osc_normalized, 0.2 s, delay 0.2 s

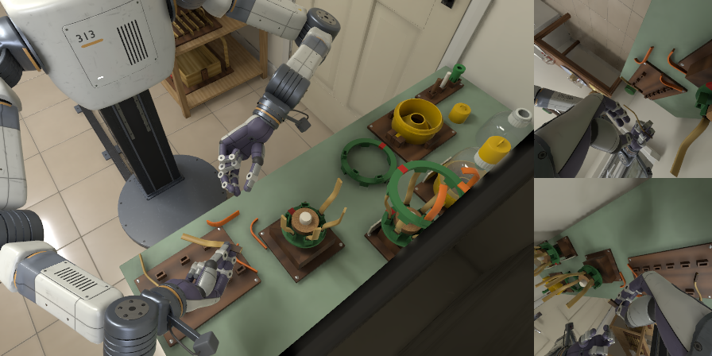R 596 -44 171, -48 87 -6, 21 5 -98, 0, tips 15 40 124, 24 52 125, 6 53 124, -10 43 56, -22 42 51. L 510 49 194, 75 -65 -12, 60 58 55, 17, tips 15 -31 124, 24 -63 126, 6 -63 125, -10 -40 66, -21 -39 60. Base. Camera 836 -132 812, -43 32 -85, 60 80 0

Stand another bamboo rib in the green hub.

[0.000, -0.015, 0.032, 0.004, 0.133, -0.056, 1.00, 0.000, 0.000, 0.000, 0.000, 0.000, 0.000, 0.000, 0.000, 0.000, 0.000, 0.000, 0.000, 0.000, 0.000, 0.000, -0.023, -0.048, -0.002, 0.120, -0.149, -0.120, 0.66, 0.000, 0.000, 0.000, 0.000, 0.000, 0.000, 0.000, 0.000, 0.000, 0.000, 0.000, 0.000, 0.000, 0.000, 0.000, 0.000, 0.000, 0.000]
